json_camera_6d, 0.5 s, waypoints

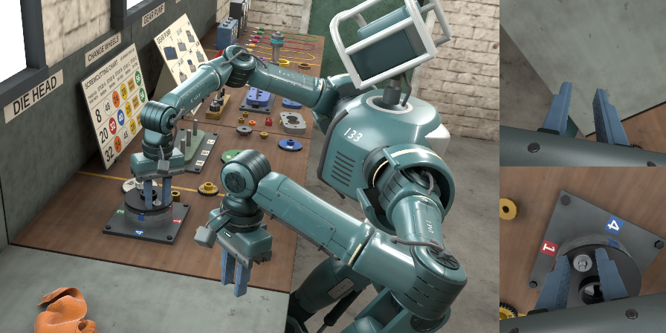R -213 80 1274, -9 88 46, -87 15 -47, 29. L -26 195 933, -10 89 45, -62 -41 67, 25. Base. Camera 760, 9 -88 -47
{"right": {"position": [-0.213, 0.080, 1.274], "rotation": [0.481, 0.443, -0.757, -0.872, 0.153, -0.465], "gripper": 0.029}, "left": {"position": [-0.026, 0.195, 0.933], "rotation": [-0.782, 0.213, -0.586, -0.616, -0.413, 0.671], "gripper": 0.025}, "base": [0.000, 0.000, 0.000]}

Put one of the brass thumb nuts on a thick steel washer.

{"right": {"position": [-0.187, 0.029, 1.247], "rotation": [0.657, 0.399, -0.640, -0.748, 0.245, -0.616], "gripper": 0.029}, "left": {"position": [-0.026, 0.196, 0.933], "rotation": [-0.773, 0.220, -0.594, -0.626, -0.416, 0.660], "gripper": 0.025}, "base": [0.000, 0.000, 0.000]}
